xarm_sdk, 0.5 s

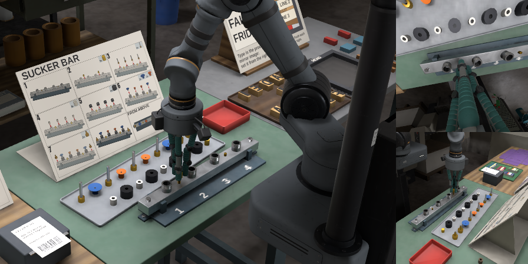R 441 65 79, 0 -1 -100, 55 -84 0, 13. Camera -469 1065 1046, 55 -64 -53, -74 -67 5
arm.set_servo_cartesian([440.6, 65.0, 79.5, 179.7, 0.3, 33.1])
arm.set_gripper_position(88)

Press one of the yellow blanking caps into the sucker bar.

arm.set_servo_cartesian([439.8, 65.8, 71.8, 179.7, 0.2, 33.1])
arm.set_gripper_position(47)
